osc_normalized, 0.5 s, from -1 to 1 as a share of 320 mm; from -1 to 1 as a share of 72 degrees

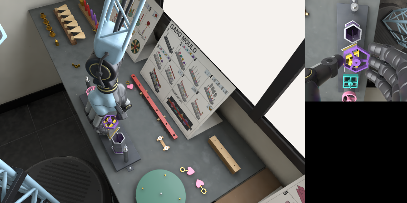R 218 -310 178, -5 3 -100, -70 71 6, 48, tips 0 -36 176, 30 31 178, 0 35 179, -30 32 178. Camera -172 -514 905, 57 9 -82, 23 -97 6

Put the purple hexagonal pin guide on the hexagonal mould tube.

[-0.011, -0.029, -0.024, -0.003, -0.002, -0.021, 0.57, 0.000, 0.000, 0.000, 0.000, 0.000, 0.000, 0.000, 0.000, 0.000, 0.000, 0.000, 0.000]
